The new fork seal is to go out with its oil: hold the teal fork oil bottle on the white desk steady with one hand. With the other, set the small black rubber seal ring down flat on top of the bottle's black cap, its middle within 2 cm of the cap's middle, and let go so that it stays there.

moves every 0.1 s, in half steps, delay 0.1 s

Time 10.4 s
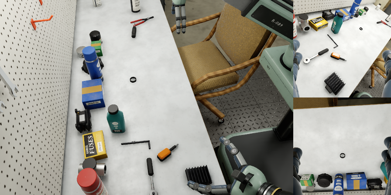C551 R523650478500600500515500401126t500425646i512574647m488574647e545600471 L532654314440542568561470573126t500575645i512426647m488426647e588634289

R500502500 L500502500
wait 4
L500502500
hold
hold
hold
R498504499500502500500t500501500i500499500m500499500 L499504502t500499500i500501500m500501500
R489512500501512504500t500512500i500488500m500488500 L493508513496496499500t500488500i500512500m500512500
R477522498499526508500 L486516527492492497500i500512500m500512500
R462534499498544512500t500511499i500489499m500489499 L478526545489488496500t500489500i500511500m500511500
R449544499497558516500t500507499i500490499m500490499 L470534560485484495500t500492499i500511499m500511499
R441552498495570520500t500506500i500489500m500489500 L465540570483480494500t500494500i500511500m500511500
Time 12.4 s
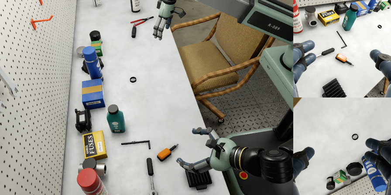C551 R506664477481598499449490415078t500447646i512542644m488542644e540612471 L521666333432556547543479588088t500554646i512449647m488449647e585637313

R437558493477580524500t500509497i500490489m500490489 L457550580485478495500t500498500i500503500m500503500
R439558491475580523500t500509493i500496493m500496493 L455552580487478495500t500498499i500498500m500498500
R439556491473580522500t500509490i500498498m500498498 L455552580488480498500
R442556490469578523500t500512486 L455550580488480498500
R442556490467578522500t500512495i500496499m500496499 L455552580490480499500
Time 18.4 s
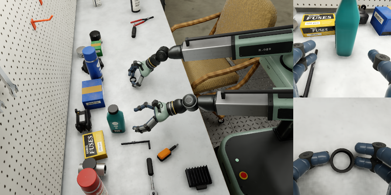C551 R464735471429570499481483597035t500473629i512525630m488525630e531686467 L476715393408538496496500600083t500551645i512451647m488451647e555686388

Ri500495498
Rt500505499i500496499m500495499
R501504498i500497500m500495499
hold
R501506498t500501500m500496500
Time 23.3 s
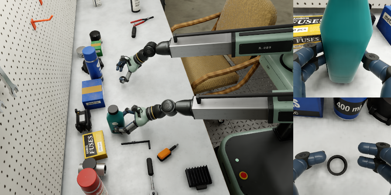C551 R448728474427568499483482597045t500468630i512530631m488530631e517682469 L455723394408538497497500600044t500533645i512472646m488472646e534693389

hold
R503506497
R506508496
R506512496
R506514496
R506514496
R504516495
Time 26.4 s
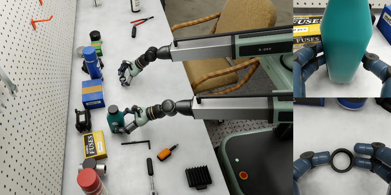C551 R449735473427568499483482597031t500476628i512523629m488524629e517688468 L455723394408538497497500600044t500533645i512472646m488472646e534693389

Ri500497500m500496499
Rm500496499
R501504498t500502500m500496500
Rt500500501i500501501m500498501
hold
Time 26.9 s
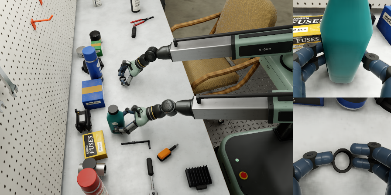C551 R449735473427568500483482597025t500479628i512519629m488522629e517688468 L455723394408538497497500600044t500533645i512472646m488472646e534693389

R501504498
hold
hold
R499492497
R498474493
R493448483499498502500
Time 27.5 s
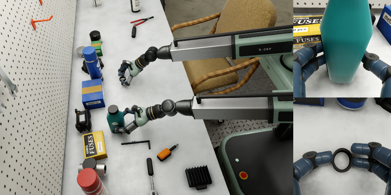C551 R449734473427569500483482597026t500478629i512520630m488522630e518688468 L455723394408538497497500600044t500533645i512472646m488472646e534693389

R492422469m500499500
R489404447500496500500i500501501
R487396428500494500500
R487396411500492500500
R487400398500492500500
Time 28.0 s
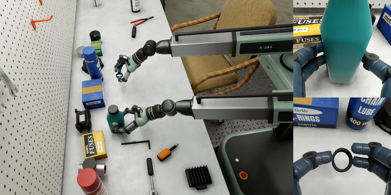C551 R447718464427568498480482596026t500478629i512521630m488522631e517675463 L455723394408538497497500600044t500533645i512472646m488472646e534693389

R491408389500492500500t500499500
R493416381
R497424376500494500500
R498430374500494500500t500501500
R502438369500492500500t500501500
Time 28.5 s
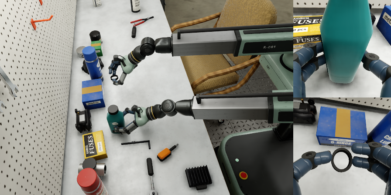C551 R446700442427568494476482595028t500477629i512521631m488522631e515659446 L455723394408538497497500600044t500533645i512472646m488472646e534693389

R504444368
R508452363500494500500
R511460362500494500500
R511474366
R512486377499496502500
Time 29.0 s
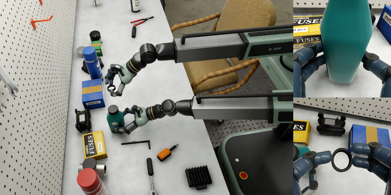C551 R447690415428568491472482594027t500477630i512521631m488522631e516650425 L455723394408538497497500600044t500533645i512472646m488472646e534693389

R511500396
R509510414
R507516437
R504516453
R503512473
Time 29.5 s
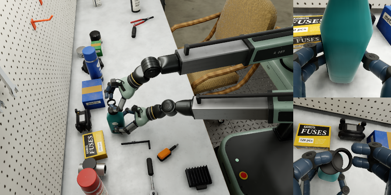C551 R449690396427568490471482594027t500477630i512521631m488522631e518650408 L455723394408538497497500600044t500533645i512472646m488472646e534693389

hold
hold
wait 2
R501502498
R503506499500498500500
R503510497
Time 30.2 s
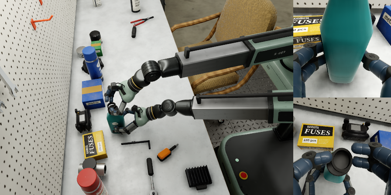C551 R449691393427568490471482594027t500477630i512521631m488522631e518651406 L455723394408538497497500600044t500533645i512472646m488472646e534693389

R503512497
R503512499
R503512499
R502512501
R500510500
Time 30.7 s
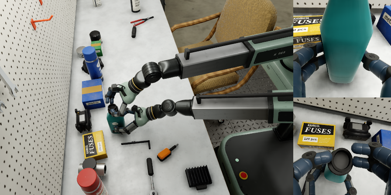C551 R450693393427568490470482594027t500477630i512521631m488522631e518652406 L455723394408538497497500600044t500533645i512472646m488472646e534693389

R500510500
R500510500
hold
R500502500
hold
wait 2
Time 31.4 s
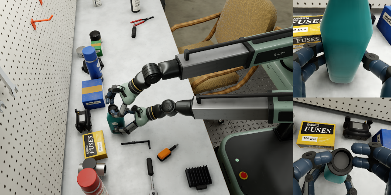C551 R449694393427568490470482594027t500477630i512521631m488522630e518653406 L455723394408538497497500600044t500533645i512472646m488472646e534693389

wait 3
R502500501
Rt500499500m500501500
Rt500497500i500503500m500503500
Rt500495500i500505500m500505500
Rt500492500i500509500m500508500
hold
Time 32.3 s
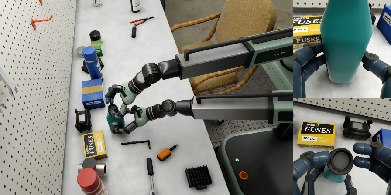C551 R450694393427568490470482594034t500474630i512524631m488525630e518653406 L455723394408538497497500600044t500533645i512472646m488472646e534693389

hold
hold
Ri500501500
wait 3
R501500498
R501498498 Lt500489498m500507499
R503494499 Lt500495499i500504499m500503499
R502490501 Lt500501500i500499500m500499500
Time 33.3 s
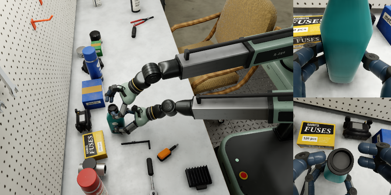C551 R450694393427568490470482594046t500468630i512530631m488531631e518653406 L455723394408538497497500600044t500533645i512472646m488472646e534693389

R504480501 Lt500502500i500498500m500498500
R505466504i500501500 Lt500504500i500496500m500496500
R514448509t500496506i500513514m500512514 Lt500512500i500487500m500486500
R524432515t500491513i500512515 Lt500522500i500477500m500476500
R539426522t500490513i500509511 L511498500t500517500i500480500m500480500
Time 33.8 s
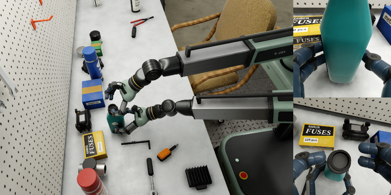C551 R450689394427568490470482594049t500467631i512533634m488533633e519649406 L455723394408538497497500600054t500538645i512467647m488467646e534693389

R549428528i500503504m500503504 L523492500t500509500
R560436534 L544484501t500502500
R565444538 L565474502
R567454538 L588464503
R563464537t500499500 L605454503
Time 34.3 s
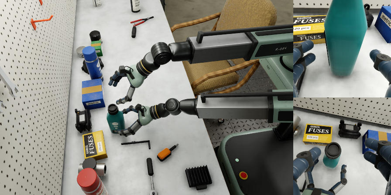C551 R460675399427568489470482594069t500457644i512543645m488543645e529637411 L460720394408538497497500600089t500554646i512447647m488448646e540691389

R553474531 L608450502
R540482525 L599452501
R526492516 L582460501
L561468500
L539478499
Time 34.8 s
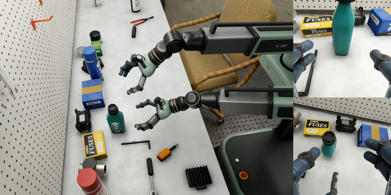C551 R470669406427568489470482594070t500456644i512543646m488543645e538633417 L480711395407538497497500600090t500554646i512447647m488448646e559682389

R502500501
L508498501
hold
hold
hold
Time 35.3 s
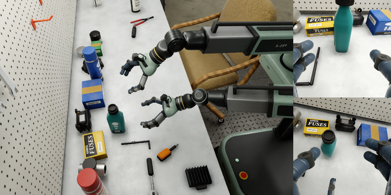C551 R471669406427568490470482594070t500456644i512543646m488543645e539633417 L485708395407538497497500600090t500554646i512447647m488448646e564680389

hold
hold
hold
R501504498
hold
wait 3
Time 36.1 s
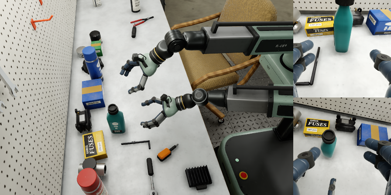C551 R471669406427568490470482594070t500456644i512543646m488543645e539633417 L485708395408538497497500600090t500554646i512447647m488448646e564680389

hold
hold
hold
hold
hold
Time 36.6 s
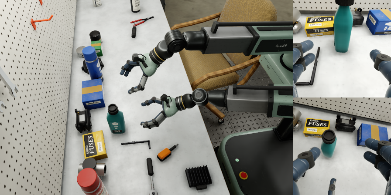C551 R471669406427568490470482594070t500456644i512543646m488543645e539633417 L485708395408538497497500600090t500554646i512447647m488448646e564680389

hold
hold
hold
hold
hold
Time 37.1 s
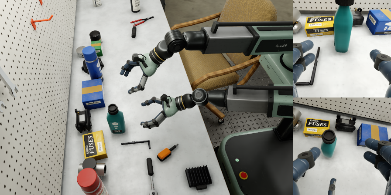C551 R471669406427568490470482594070t500456644i512543646m488543645e539633417 L485708395408538497497500600090t500554646i512447647m488448646e564680389

done
